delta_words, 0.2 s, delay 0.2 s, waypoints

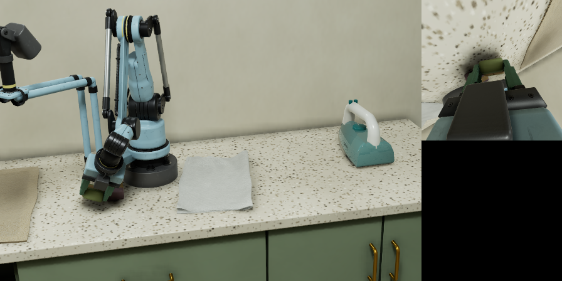R -331 795 1625, -39 80 46, -92 -38 -12, 51. Camera 844, -1 38 93, 100 4 0

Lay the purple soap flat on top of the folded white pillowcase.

R right 16 down 3 near 10 tipaway 4 ccw 9 tipright 9 close 9
